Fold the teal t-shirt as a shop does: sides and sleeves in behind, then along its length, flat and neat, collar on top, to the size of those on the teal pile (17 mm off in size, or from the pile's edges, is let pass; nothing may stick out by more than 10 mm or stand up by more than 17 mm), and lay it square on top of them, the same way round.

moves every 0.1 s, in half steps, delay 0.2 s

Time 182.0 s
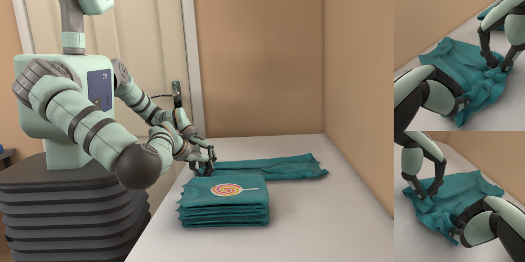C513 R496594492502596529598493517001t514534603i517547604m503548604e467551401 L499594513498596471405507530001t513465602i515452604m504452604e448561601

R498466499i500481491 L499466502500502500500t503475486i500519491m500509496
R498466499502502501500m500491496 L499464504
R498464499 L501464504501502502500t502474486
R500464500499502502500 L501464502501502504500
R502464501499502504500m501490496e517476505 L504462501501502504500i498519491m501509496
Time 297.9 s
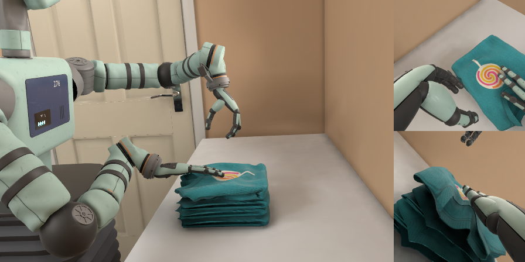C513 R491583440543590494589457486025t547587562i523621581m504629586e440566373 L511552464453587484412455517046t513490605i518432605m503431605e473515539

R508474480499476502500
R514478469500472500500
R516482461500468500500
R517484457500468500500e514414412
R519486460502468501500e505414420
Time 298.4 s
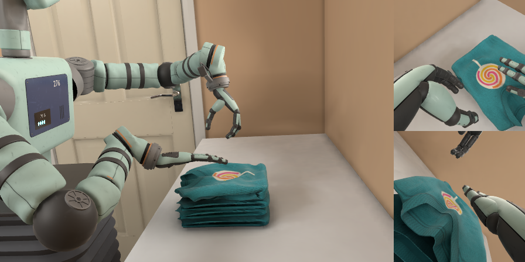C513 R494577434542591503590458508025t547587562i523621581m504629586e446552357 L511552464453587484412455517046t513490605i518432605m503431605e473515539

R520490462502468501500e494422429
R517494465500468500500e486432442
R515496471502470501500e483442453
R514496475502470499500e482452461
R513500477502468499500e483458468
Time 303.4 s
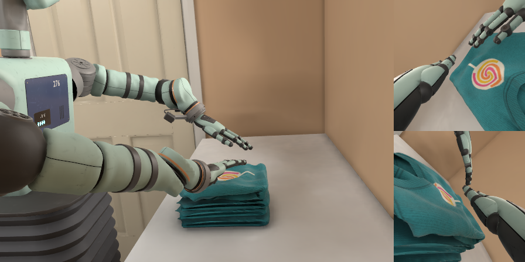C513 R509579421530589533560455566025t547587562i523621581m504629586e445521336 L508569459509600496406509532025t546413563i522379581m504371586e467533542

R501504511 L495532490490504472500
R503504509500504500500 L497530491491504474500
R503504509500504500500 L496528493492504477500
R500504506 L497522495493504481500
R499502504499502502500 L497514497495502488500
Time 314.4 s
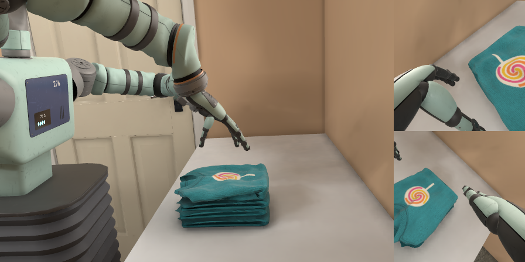C513 R500544410466591524594535499025t547587562i522620582m504629585e445472346 L511566471496599485400497504081t513511603i518411604m504410605e465527549

L497542497
L497536491
L497526489
L497516489
L497506491
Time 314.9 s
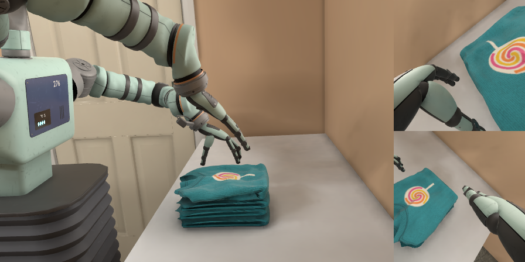C513 R500544410466591524594535499025t547587562i522620582m504629585e445472346 L511578469498599486400499504081t513511603i518411604m504410605e463535547

L498500493
L497498495
L497496495
L498496491
L497496489
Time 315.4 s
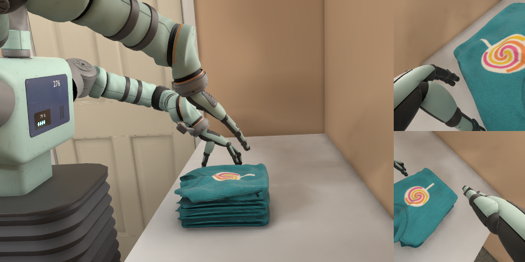C513 R500544410466591524594535499025t547587562i522620582m504629585e445472346 L510580467498599486400499504081t513511603i518411604m504410605e464536546

L495496488
L495498488
L498498487
L498496487
L497494489
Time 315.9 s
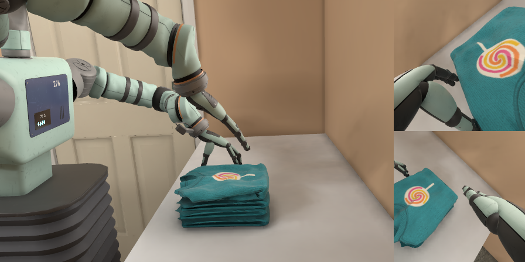C513 R500544410466591524594535499025t547587562i522620582m504629585e445472346 L510580464498599486400499504081t513511603i518411604m504410605e465537543

L497494489
L497496489
L497496489
L498494491
L497496495
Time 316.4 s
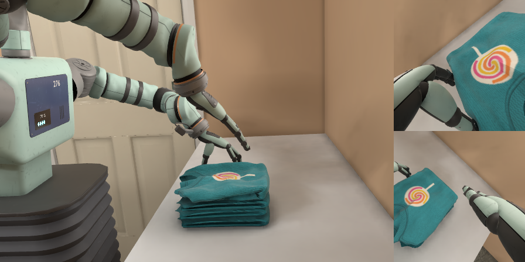C513 R500544410466591524594535499025t547587562i522620582m504629585e445472346 L510579461498599486400499504081t513511603i518411604m504410605e467537540

L497496497
hold
hold
hold
L498498506
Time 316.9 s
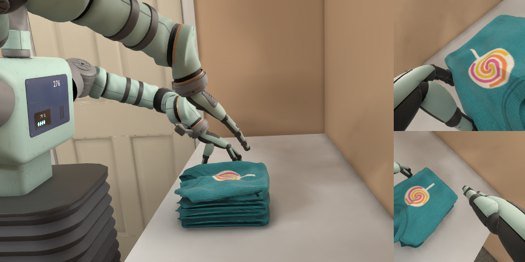C513 R500544410466591524594535499025t547587562i522620582m504629585e445472346 L510579460498599486400499504081t513511603i518411604m504410605e467537539

L498500512501500498500
L500500521
L501498530
L501496538
L500494542
L501488532
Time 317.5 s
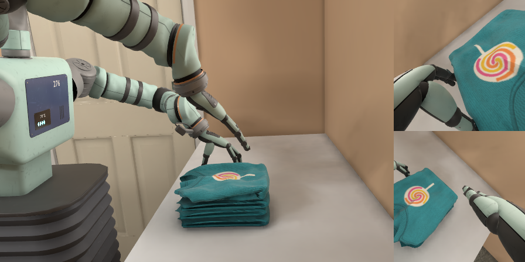C513 R500544410466591524594535499025t547587562i522620582m504629585e445472346 L510579465499599486400500504081t513511603i518411604m504410605e464536545

L501478517
L499464510
L498452506
L499448504499500502500
L498448501498502506500
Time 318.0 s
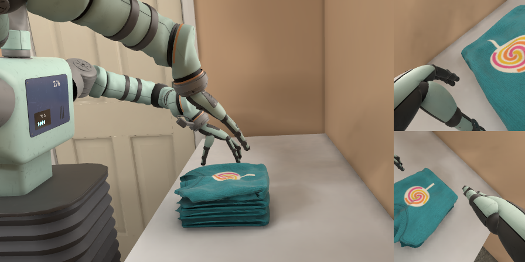C513 R500544410466591524594535499025t547587562i522620582m504629585e445472346 L511574471499599486400500504081t513511603i518411604m504410605e463531550

L498452501497504511500
L498456501495506515500
L498456501495506517500
L496456501495506517500
L494454500495506517500
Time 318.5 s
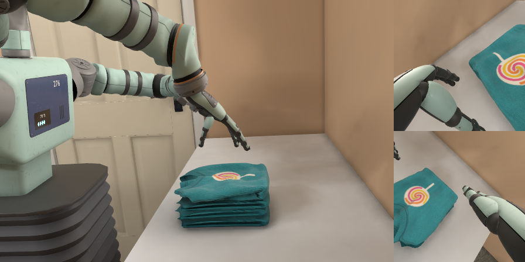C513 R500544410466591524594535499025t547587562i522620582m504629585e445472346 L510561472489598484401490507081t513511603i518411604m504410605e465523551

L494454500497506518500
L494456500496506520500
L492458498494506519500
L492460498495506515500
L492466498497506511500
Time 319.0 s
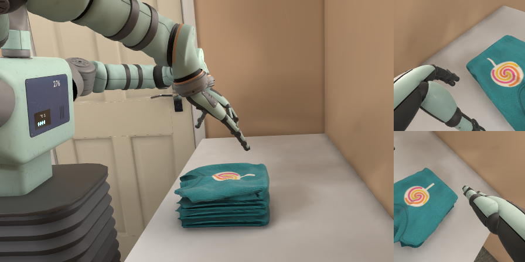C513 R500544410466591524594535499025t547587562i522620582m504629585e445472346 L509550472471594480405473514081t513511603i518411604m504410605e467514550

L492476498497504510500
L494484498498502506500
hold
L498496501
hold
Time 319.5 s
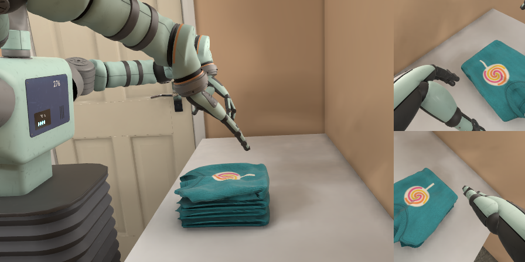C513 R500544410466591524594535499025t547587562i522620582m504629585e445472346 L507543471462590479408465518081t513511603i518411604m504410605e468511550

hold
hold
hold
hold
hold
hold
hold
L498496499
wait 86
R493496496501500498500 L494496505
R488494490499498496500 L493494510501500496500
R480488483499498489500 L488490519501500490500
R471486479498496485500 L484486526502500486500
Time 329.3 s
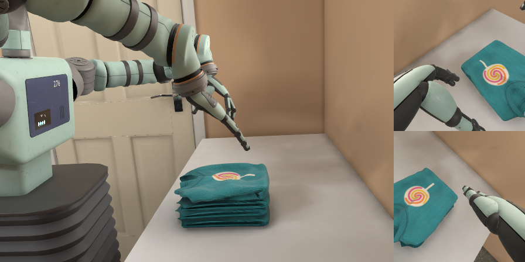C513 R499543409467591524594534500025t547587562i522620582m504629585e444472345 L507543472462590479408466518081t513511603i518411604m504410605e467511551

R466484473497496482500 L480482532503500484500
R464482468497496482500 L476482537501500482500
R462482468497496482500 L478484539502502480500
R464482468498494480500 L478484539501502482500
R464484468498494480500e446504465 L478482539501500482500
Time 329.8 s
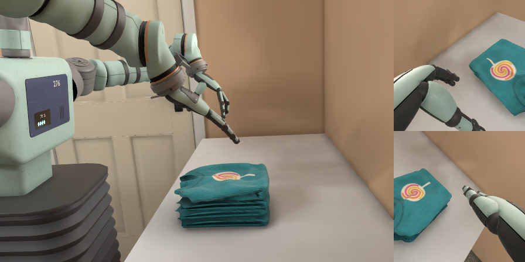C513 R492540402481596521598519502025t547587562i522620582m504629585e432471335 L503540481477595481404480518081t513511603i518411604m504410605e458508561

R464484468498496480500 L478482537503500482500e458492535
R465484471497496482500 L479484533503500482500e462498528
R470488476498496487500 L483488528502500486500e466494523
R480490483498498491500 L489490522501502490500
R489492488498498493500 L494492513500500494500
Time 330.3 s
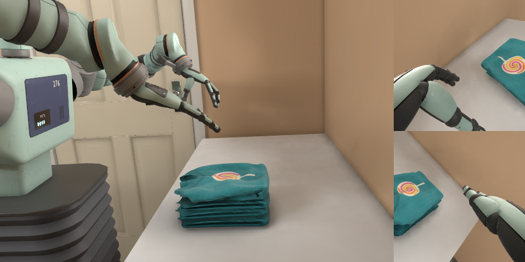C513 R483536394498598518600501506025t547587562i522620582m504629585e416474326 L498536491494598482402497518081t513511603i518411604m504410605e446506571

R494496494 L496496507501500498500
L498498501
hold
hold
hold
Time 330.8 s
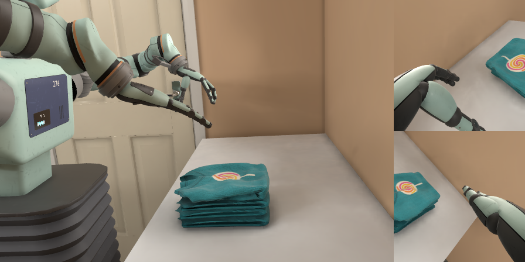C513 R481535392502598517600497508025t547587562i522620582m504629585e413475324 L497535493498598483402501519081t513511603i518411604m504410605e444505572

hold
hold
hold
hold
hold
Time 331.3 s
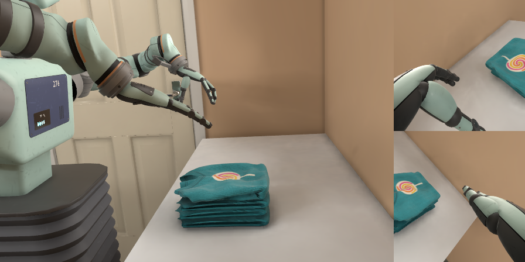C513 R481535392502598517600497508025t547587562i522620582m504629585e413475324 L497535493498598483402501518081t513511603i518411604m504410605e444505572

hold
hold
hold
hold
hold
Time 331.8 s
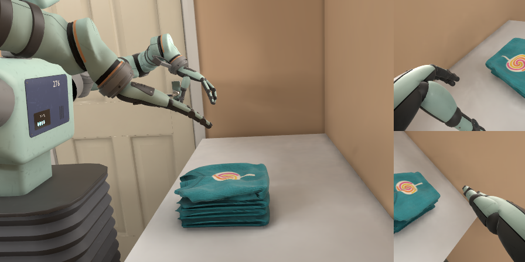C513 R481535392502598517600497508025t547587562i522620582m504629585e413475324 L497535493498598483402501518081t513511603i518411604m504410605e444505572

done
